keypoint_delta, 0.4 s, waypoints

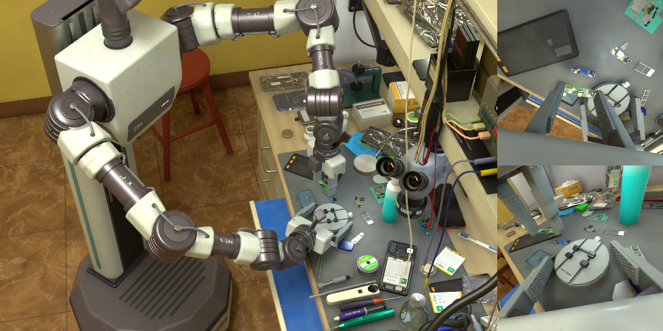R 186 1481 1243, 54 33 78, 82 0 -57, 104. L 175 1450 1323, 1 100 0, 53 0 -85, 51. Camera 1499, -1 72 70, 100 2 0

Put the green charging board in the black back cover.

R476465480531500478466500525 L483507601515499531485499468
